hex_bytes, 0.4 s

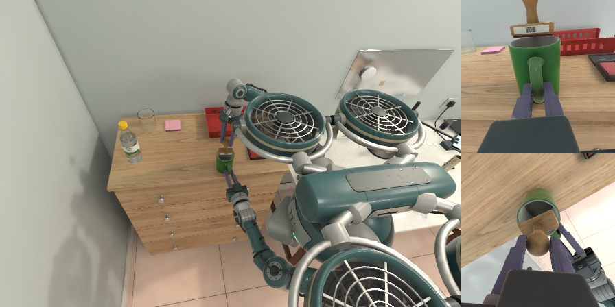R 36 681 653, -8 98 -17, 88 0 -47, 30. L 53 806 591, -28 14 95, 96 0 28, 14. Camera 1800, 6 75 66, 100 -8 0

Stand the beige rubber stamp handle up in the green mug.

8047F4864800800800FFF8007FF800800800800FFB
